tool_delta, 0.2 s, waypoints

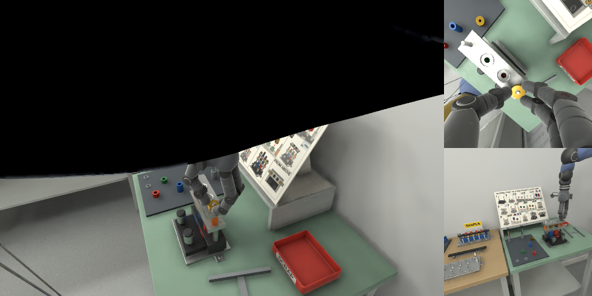R -27 413 436, -1 100 0, 89 1 -45, 15, tips 0 -22 175, 15 16 177, -15 15 177. Camera 1435, -1 53 85, 100 2 0

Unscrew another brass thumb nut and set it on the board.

R501500501499500455486t500502500i500499500m500498500
